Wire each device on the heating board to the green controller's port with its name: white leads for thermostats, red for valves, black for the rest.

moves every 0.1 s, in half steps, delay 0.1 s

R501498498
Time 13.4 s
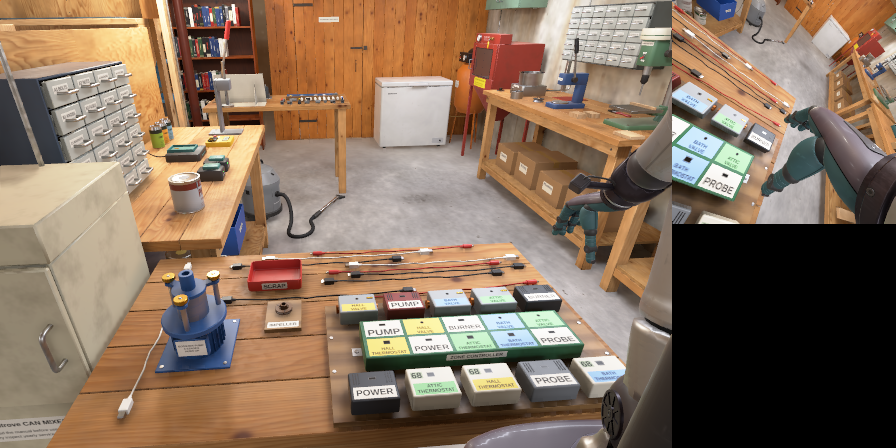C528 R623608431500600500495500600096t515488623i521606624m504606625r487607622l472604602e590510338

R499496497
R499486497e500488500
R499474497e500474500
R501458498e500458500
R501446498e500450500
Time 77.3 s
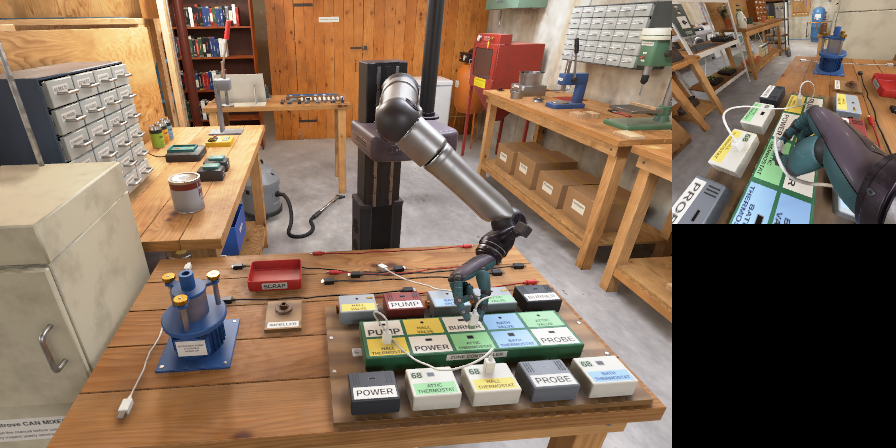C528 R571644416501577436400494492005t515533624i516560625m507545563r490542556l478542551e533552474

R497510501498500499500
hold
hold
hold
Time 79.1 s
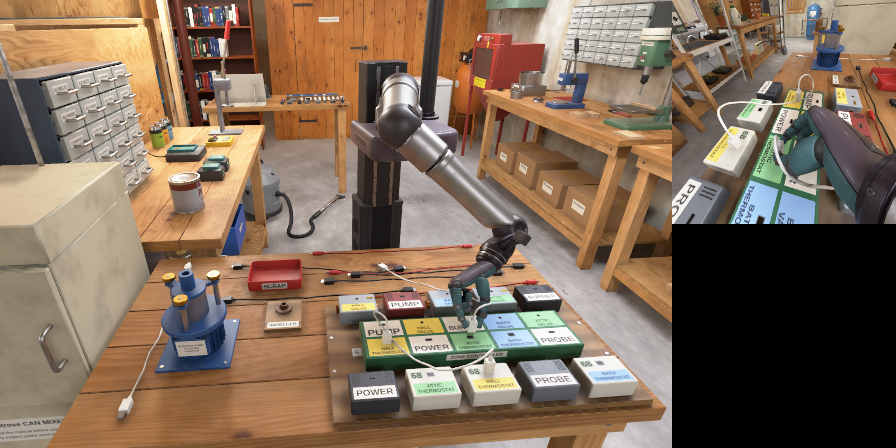C528 R571648416499577436400495496005t515533624i516560625m507545563r490542556l478542551e534555474

R499514502
R499510502
R499506502
hold
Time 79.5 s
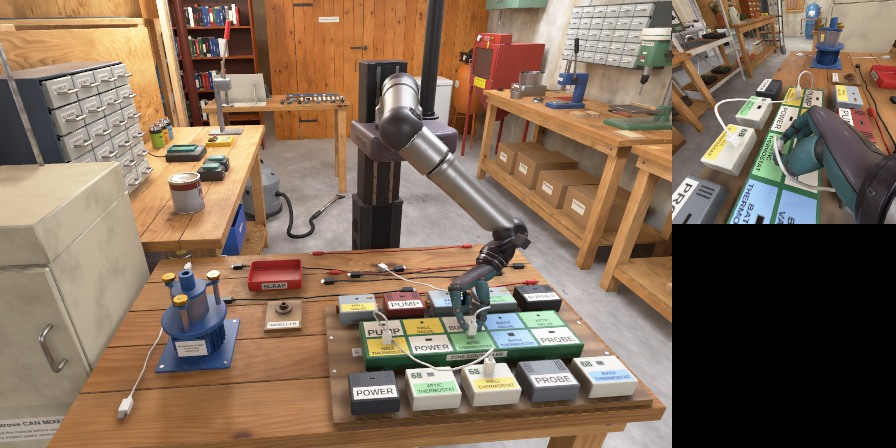C528 R571650416499577436400495496005t515532624i516560625m507545563r490542556l478542551e535557474

hold
hold
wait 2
Rt502525491i504476490m500500501r500501500
Rt504535483i507466482
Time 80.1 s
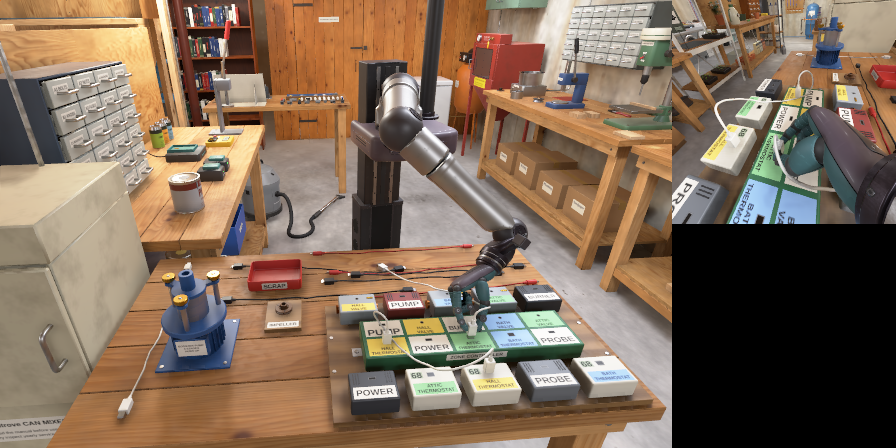C528 R571650416499577436400495496005t515533624i516560625m507545563r490542556l478542551e535557474

R499506502t504536483i506465481
R499508502t504536482m500500499
R499514502
R501516503t505537482
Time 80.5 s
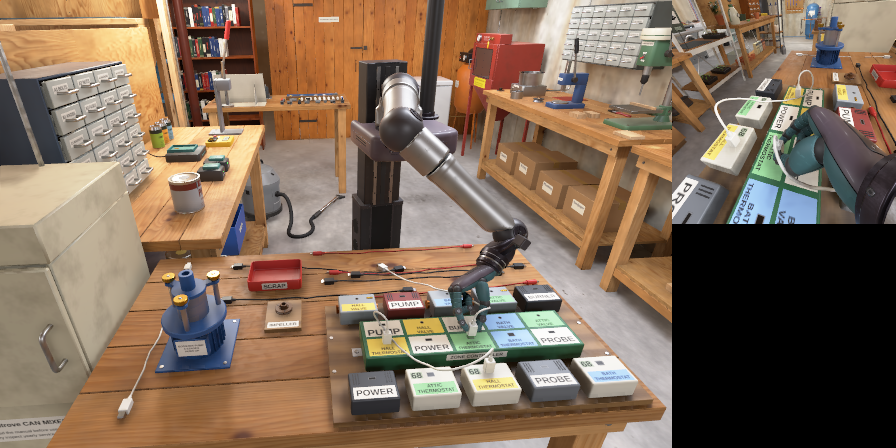C528 R571650416499577436400495496004t515533624i516559625m507545563r490543556l478542551e535557474

hold
hold
hold
hold
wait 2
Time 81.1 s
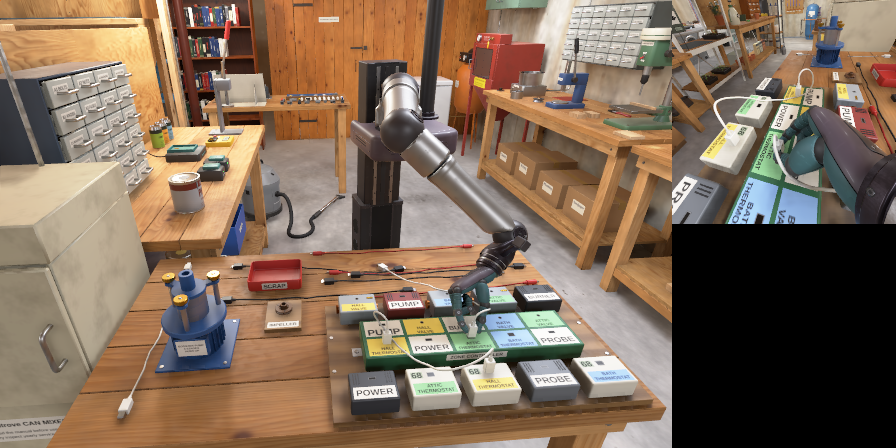C528 R571651416499577436400495496004t515533624i516559625m507545563r490543556l478542551e536558474

hold
R499512504
R500516504501502503500
R500520504501510503500
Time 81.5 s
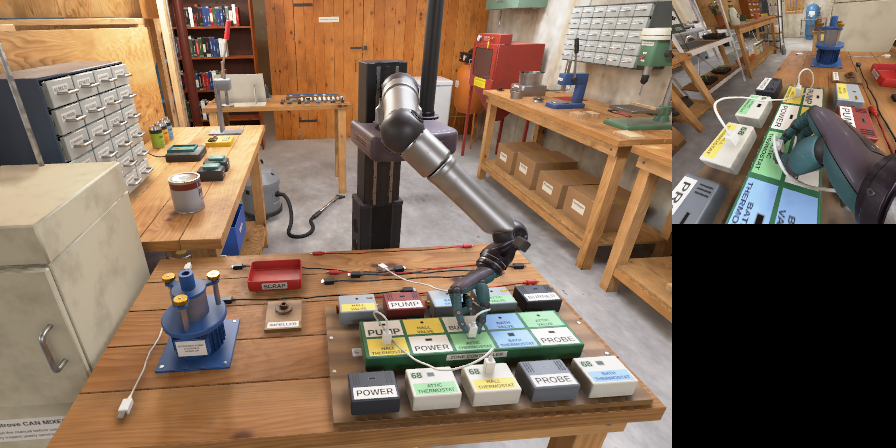C528 R571651416499577436400495496004t516533624i516559625m507545563r490543556l478542551e536558474

R502522505502518501500
R503522503503522499500
R503522503503518499500
R499522502503498499500
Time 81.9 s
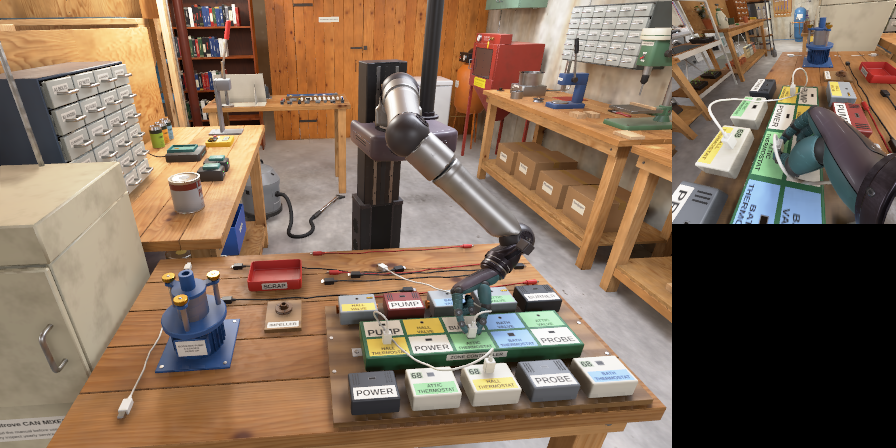C528 R571652416492576436400494506003t516534624i517560625m507545563r490543556l478542551e539561473

R497524503503476499500e475502503
R495524502503460499500i506464480
R493520501503460499500
R497508503503480499500
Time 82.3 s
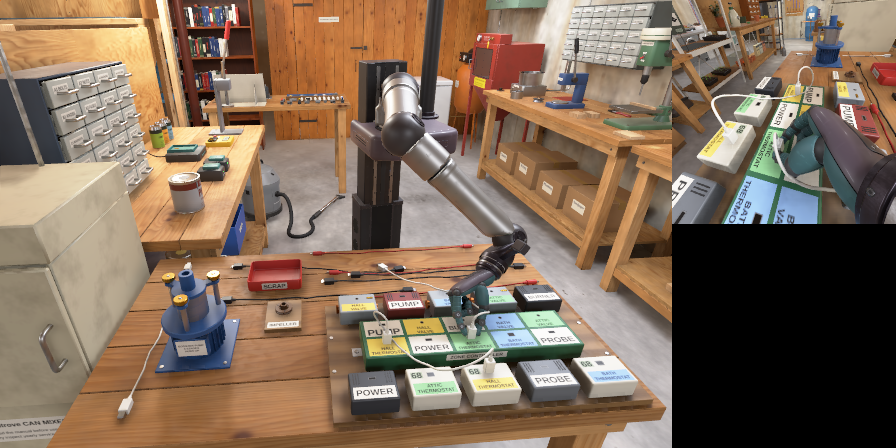C528 R571653416498576435400494496003t517534624i516560625m507545563r490543556l478542551e537560474

R501500503504504500500
R502494501502516501500
R502492501502516501500
R501494503500510500500
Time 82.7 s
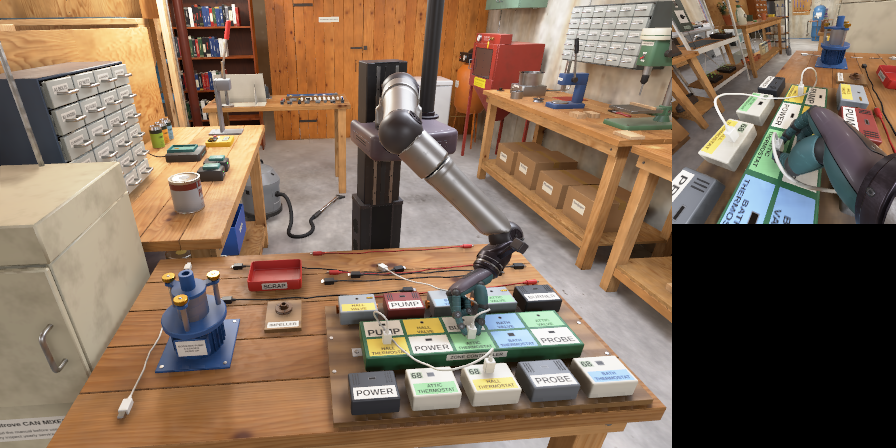C528 R571653416500577436400494493003t517534624i516560625m507545563r490543556l478542551e535559474

hold
hold
hold
Rt503533485i506467483m500500501
R499496502t501518493i503482492m500500503r500500503l500499501
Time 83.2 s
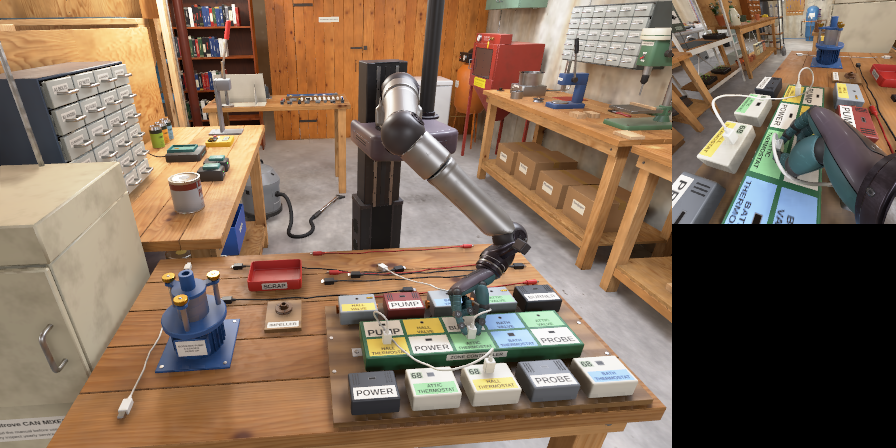C528 R571652416498577436400494496003t516534624i516560625m507545563r490543556l478542551e536559474

Rt499500499i500500499m499499508r500498508l501499504
Rt499493500i499507500r500499506l501498505
Rt499492501i499507500r500499503l500499504
Rt499493501i499507500m500500502r500500502
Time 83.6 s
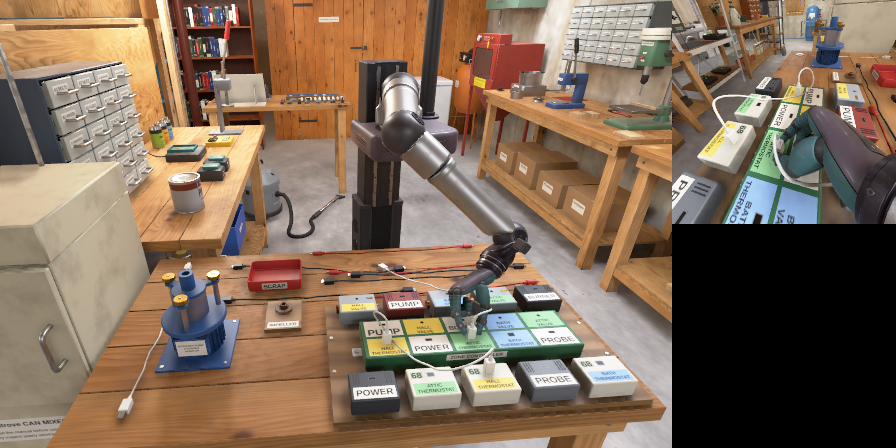C528 R571652416498577436400494496009t515530624i516564625m506544570r490541563l479540555e536559474

Rt499495501i499502500m500500502r500500502l500500502
Rt500497500m500500502
Rm500500502r500500502
Ri500499500m500500502l500500501
R499490508t501500500m500500502r500499501
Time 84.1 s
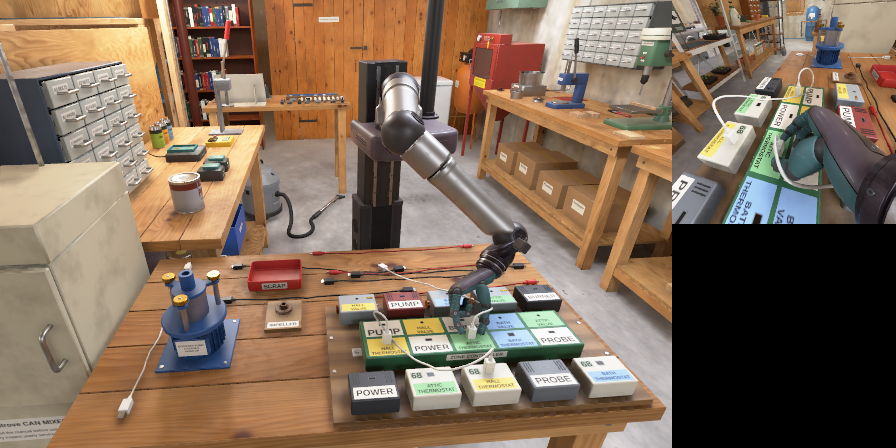C528 R571652416498577436400494496017t515524625i515568625m506544572r490541565l478540558e536559474

R499474519t500501500
R496454537504500500500l501500501
R490436556514496503500t500502500
R477434579527492507500l501499501
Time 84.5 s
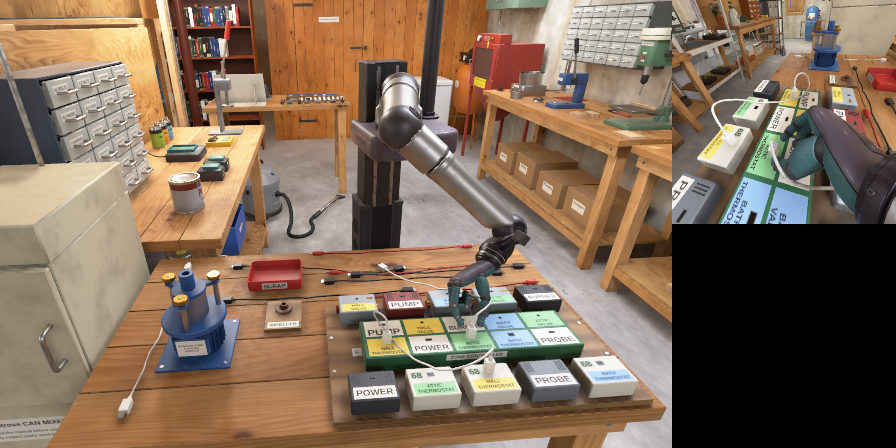C528 R571647420498578437400494496015t515525624i515568625m506543574r490540566l478540559e535556474

R461446598542486513500e439436512
R446464614554482515500
R438480622560480517500
R436490623564480517500
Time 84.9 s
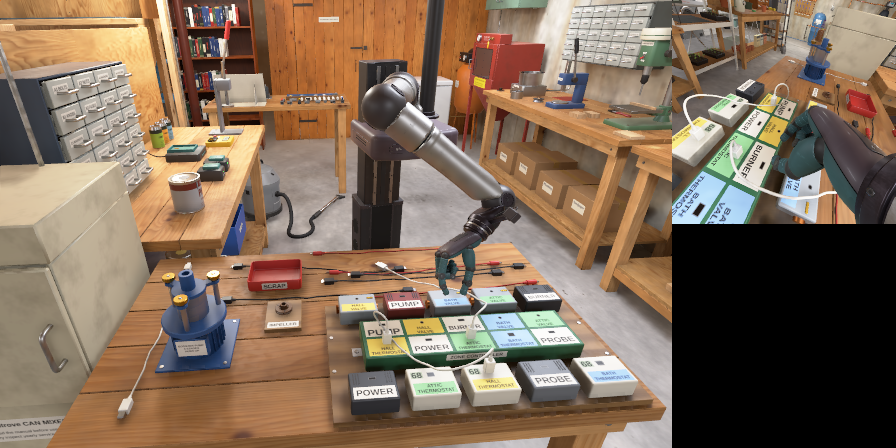C528 R564639437497591458402490485014t515526624i515568625m506543574r490540566l479539559e525545475

R435496625564480517500e448466522
R436498623564480517500e452474522
R437498626564480517500e455480521
R437500626564478517500e462484519
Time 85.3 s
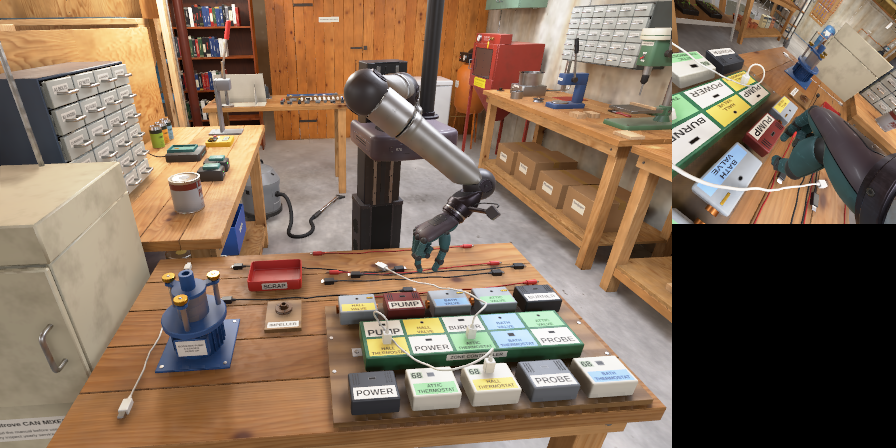C528 R553639459490599493405489470014t515526624i515568625m506543574r490540566l479539559e516538479

R437502626564478517500e470488516
R438508624564480517500e476500512
R438516622564480519500e483516506
R444532613562480518500
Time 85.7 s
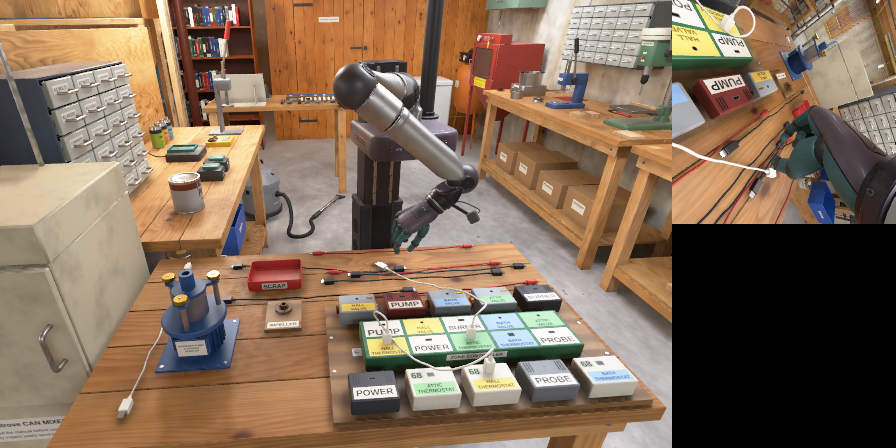C528 R542639482479594528411494454014t515526624i515568625m506543574r490540566l479539559e510535482

R453548597556482516500
R465560572545486511500
R478568545531490508500
R488564525519494506500e515560489
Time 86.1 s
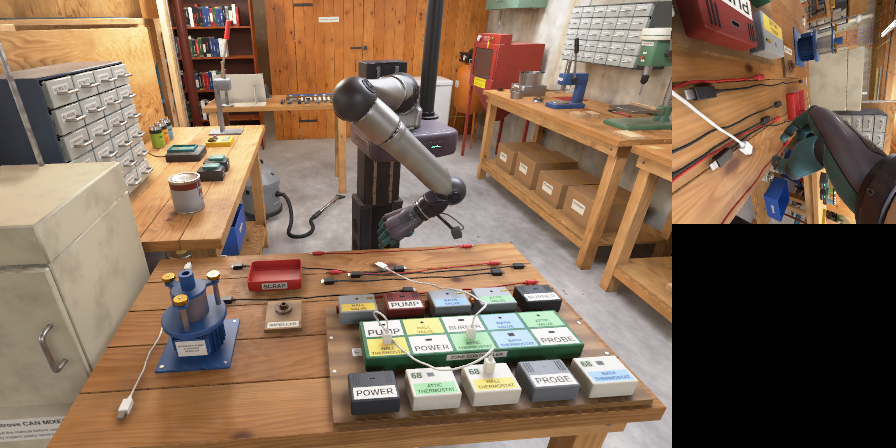C528 R534647498468579552417502445014t515526624i515568625m506543574r490540566l479539559e509542481

R496552511e512548492
R498532506e507530494
R501516503e503516499
hold
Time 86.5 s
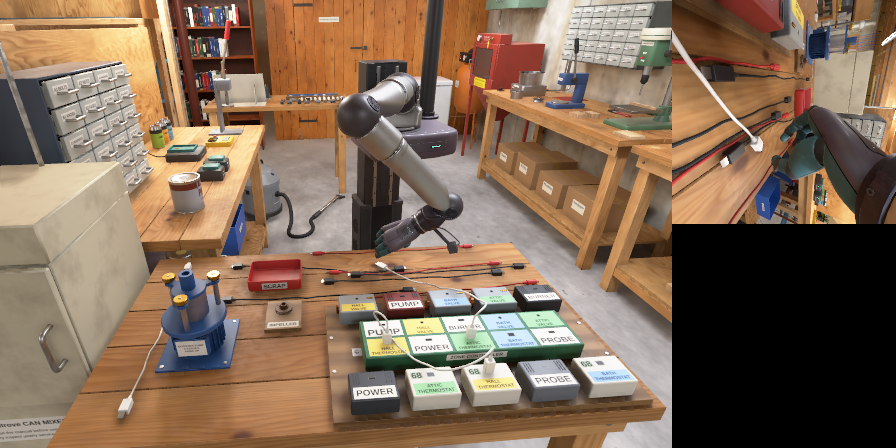C528 R533655501465575557418504444014t515526624i515568625m506543574r490540566l479539559e512551480

hold
hold
R499500502
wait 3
R501508503503496499500
R501518503505492498500
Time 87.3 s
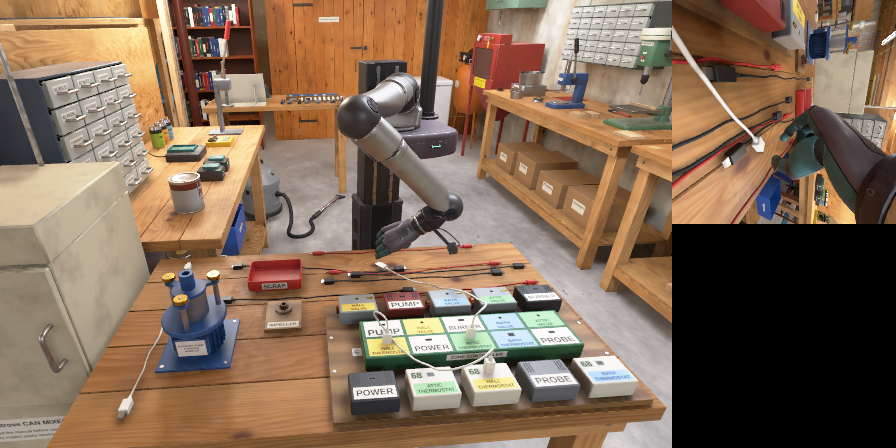C528 R533656501465575556418504444014t515526624i515568625m506543574r490540566l479539559e511551480

R502532505510486496500
R502542505514482497500
R502544505512484496500
R501540503507488499500
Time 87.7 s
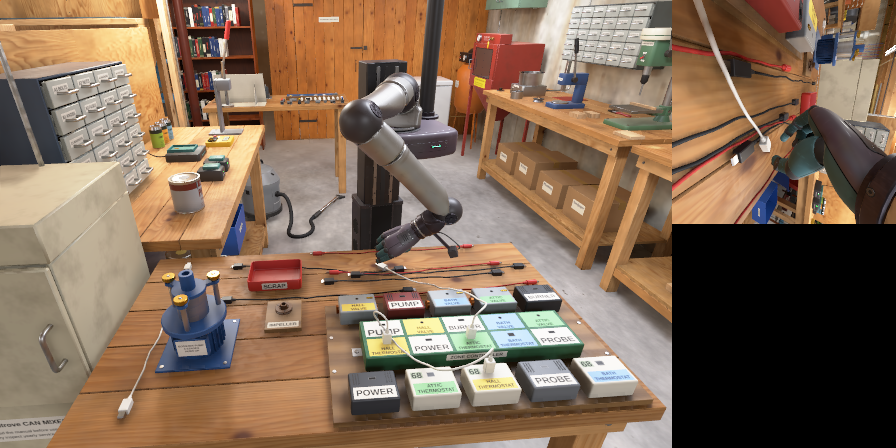C528 R533660501463573558422509439014t515526624i515568625m506543574r490540566l479539559e513554479

R499530502
R499522502
hold
hold
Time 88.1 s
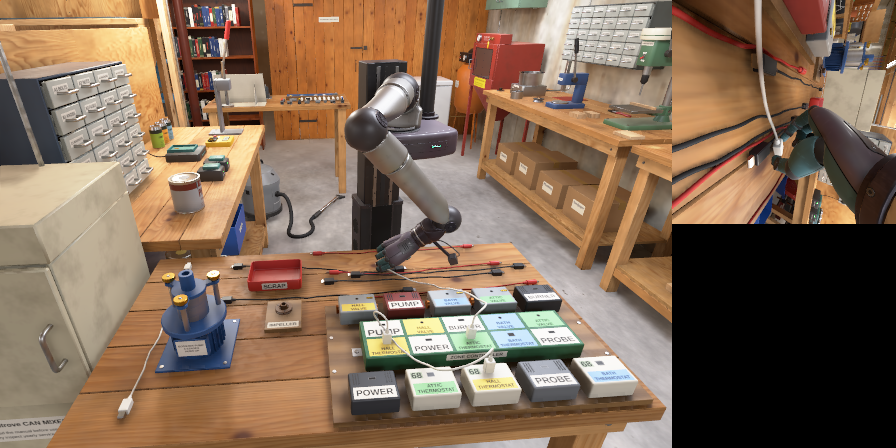C528 R534666501460571558425511435014t515526624i515568625m506543574r490540566l479539559e516559478

hold
hold
Rt500505500i500495500
R499500502
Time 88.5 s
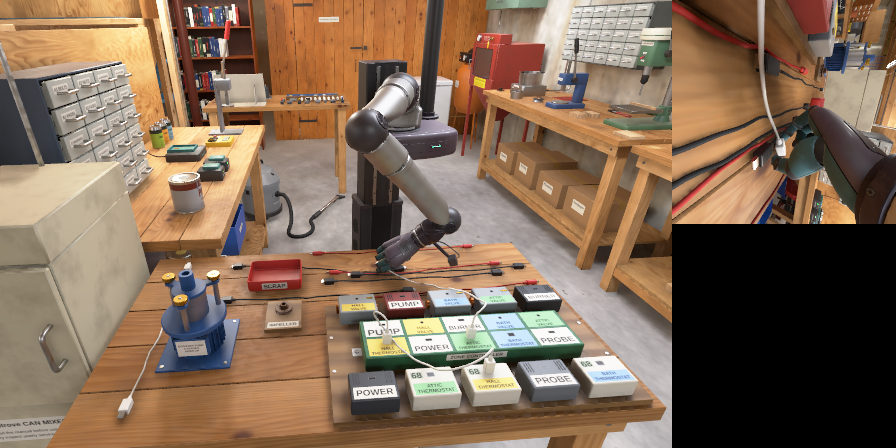C528 R534667501460571558425511435014t515526624i515568625m506543574r490540566l479539559e516559478

Rt500505500i500494500
Rt500505500i501494500
Rt500505500i501494500
Rt500503499i501496499
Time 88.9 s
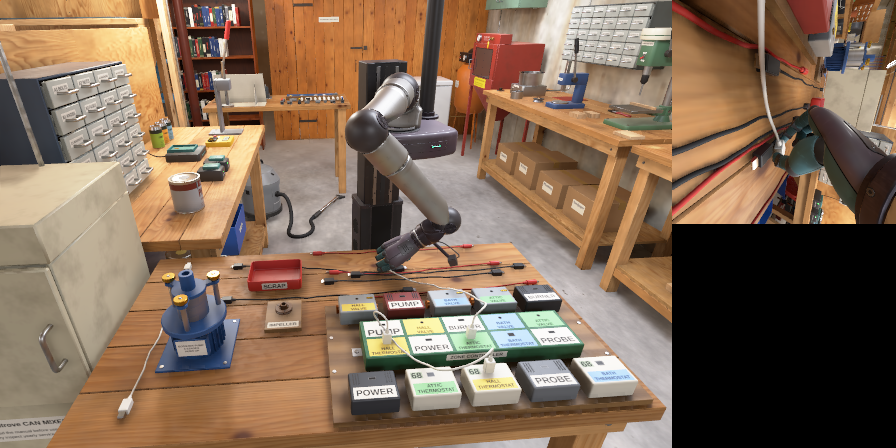C528 R534667501460571558425511435007t515531625i515562626m506544574r490540566l479539559e516559478

Rt501510497i502489497m500500498r500500499l500500499
Rt501516495i502483494m500500497r500500497l500500497
Rt501511497i502488497l501500497
Rt500509498i501491498m500500497r500500497
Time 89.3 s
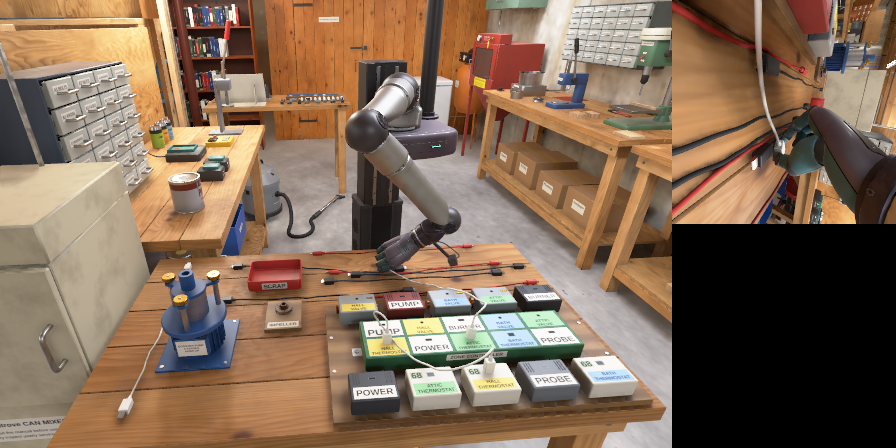C528 R534667501460571558425511435005t515532625i515560626m506544573r490540565l479539558e516559478

R499498502m500500497r500500497l501501498
R499496502t501511497i502490497m500500497l500500498
R499486502t501510497m500500497r500500497l500500498
R500468500498502499500m500500497r500500497l500500498e486476503
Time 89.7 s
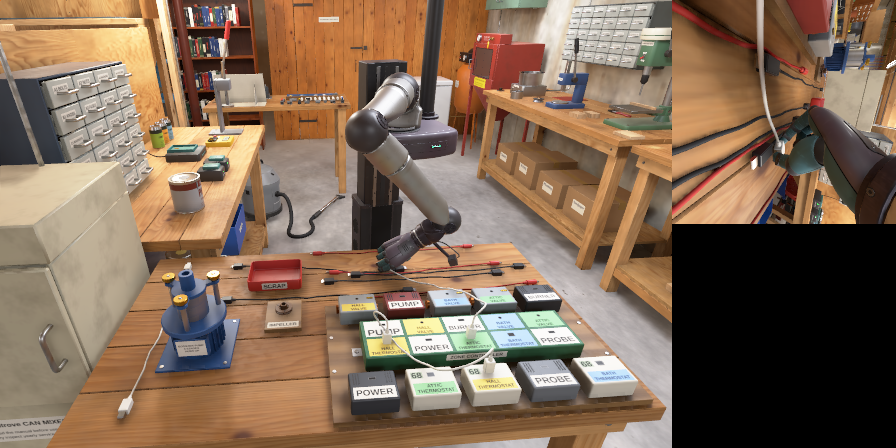C528 R534667501460571558425511435005t515532625i515560626m506544569r490540561l479540555e516559478

R500444489493504497500m500500497r500501498e474454507
R501420470483508493500
R502400451471512491500m500500498r500501499l500501499
R504382435461514489500e455386527
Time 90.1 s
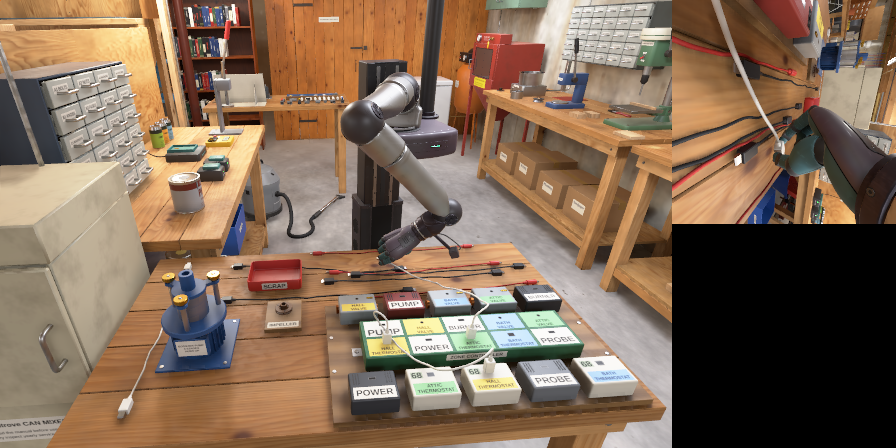C528 R534659499462574556424510436005t515531625i516560626m506544566r490540559l479540553e513552479

R506376425458516487500e455382536
R506374421456516487500t501511498r500501499l500501499e456386545
R505380412456518487500t501513497i501488496m500501499e464394548
R506390403456518487500t501515496i501487495r499501499l500501499e471410546
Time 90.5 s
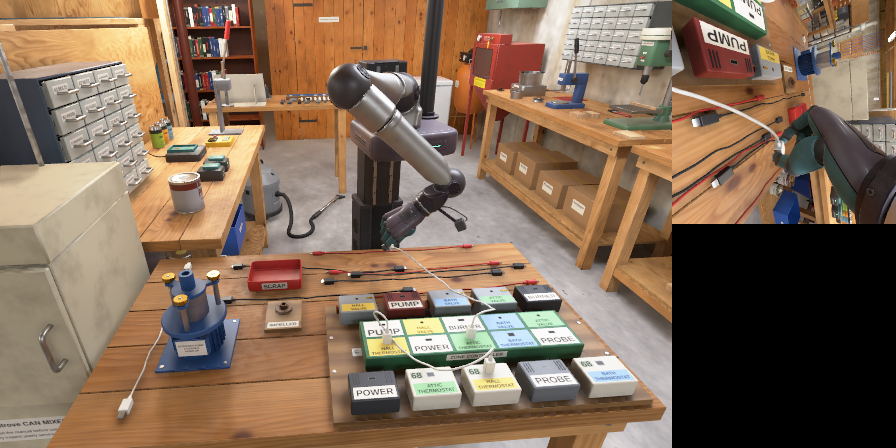C528 R535639486473588540419501442005t515531625i516560626m506544565r490541558l478541552e505533485

R508412389456518487500t502516495i502485495m500501499r499501499e481434536
R511438375457516485500t502518494i503484494m500500499e492462520
R513464365457516485500t502519494i503482494r500501499e500488504
R513482359454518486500t501514496i502487496r500501499l500500499e506508491
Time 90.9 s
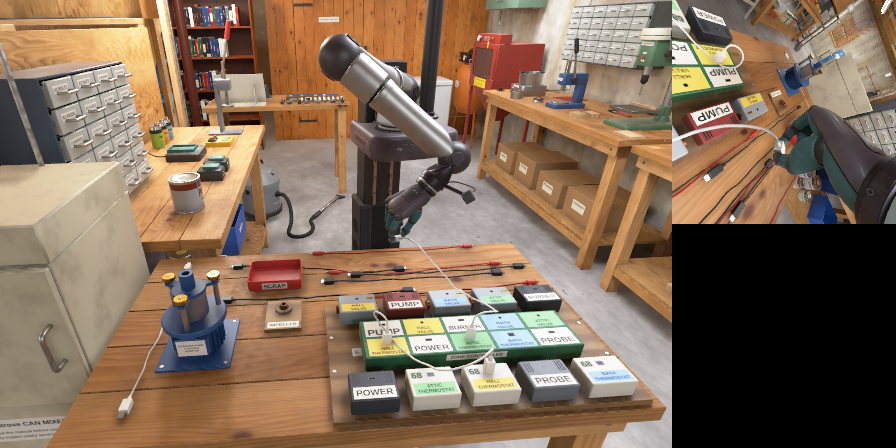C528 R537623467483597518413494451005t515532625i516560626m506545564r490542557l478542552e502520492

R513492359454518486500t501515495i502485495e511524483
R513498359454518486500t502517495i503483494e515530478
R513500359454516486500t502518494i503481493e519538475
R513502359454516486500
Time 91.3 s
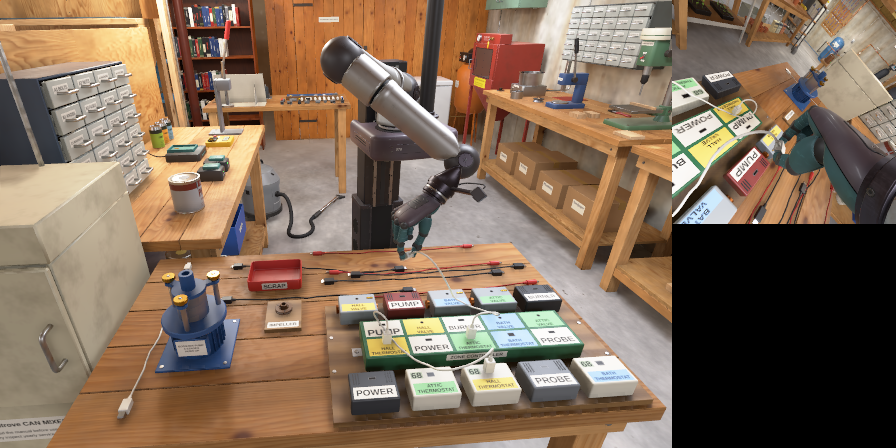C528 R539621441492599493408490463005t515532625i516560626m506545563r490543556l478542551e503522489

R513502359454516486500i503482493
R514506357454516486500
R514520361454518486500e543566463
R514542368454518486500e548584461
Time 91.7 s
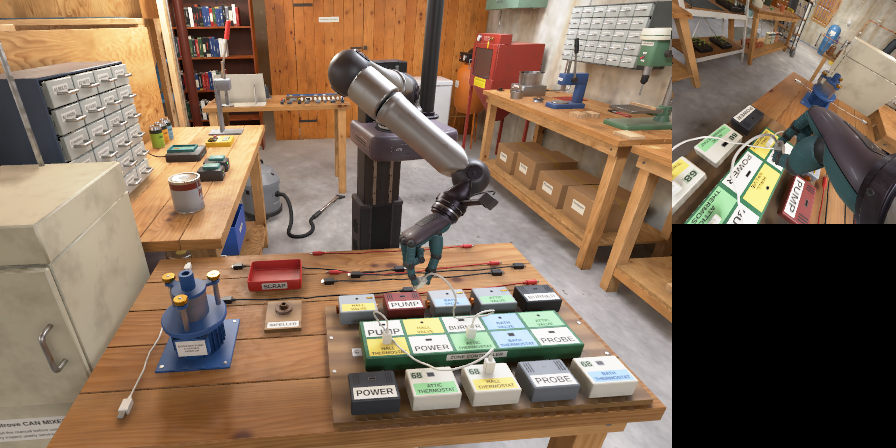C528 R542621415498595468404490475005t515532625i516559626m506545563r490543556l478542551e508529485

R511568390456516487500e549596464
R508588419460514488500e546600471
R507596451465512490500
R505592476475508492500
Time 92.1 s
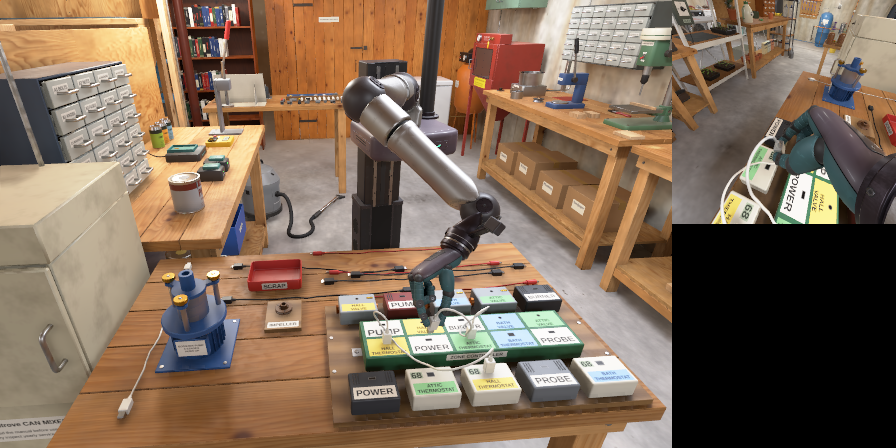C528 R544630394501584445401493488005t515532625i516559626m506545563r490543556l478542551e516544479

R504576491484504496500
R502558501
R501536503t501516495i502485495
Rt501512497i501490497
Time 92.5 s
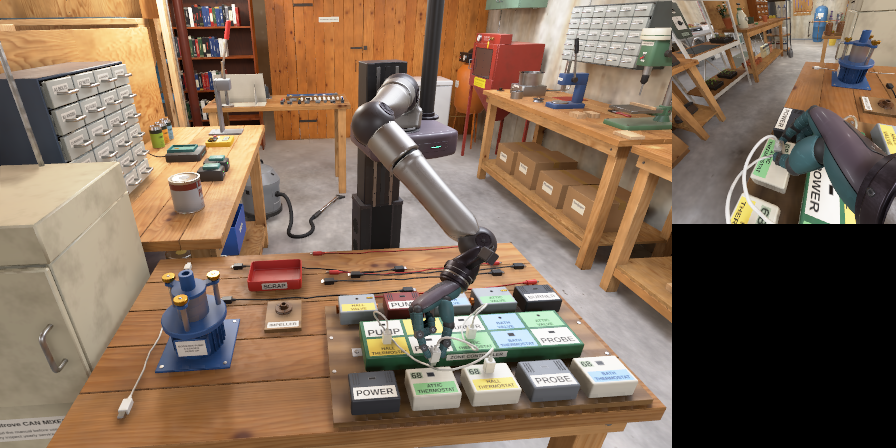C528 R544644390501577436400495492005t515532625i516559626m506545563r490543556l478542551e520555477

R499506502t501510497i501491497
Rm500500501r500500501l501500501
hold
hold
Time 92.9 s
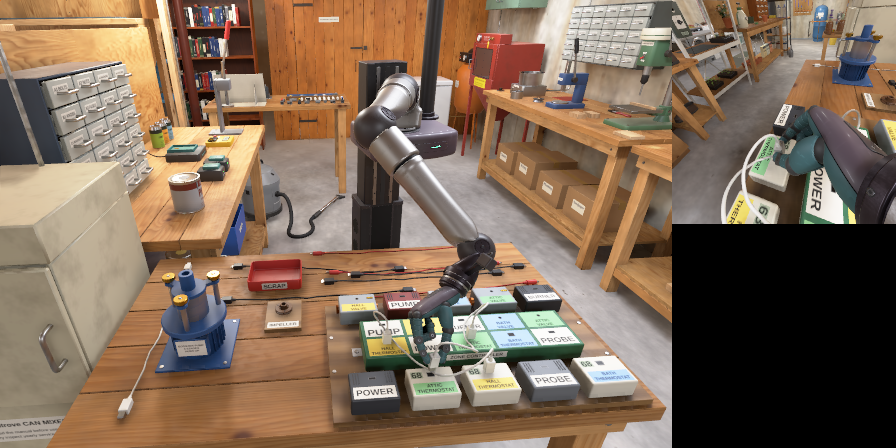C528 R544646390501577436400495492006t514532625i515560626m507545563r490543556l478542551e521557477

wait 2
R497502503494512493500
R497508503487522488500
R497512503487522488500
R499512502
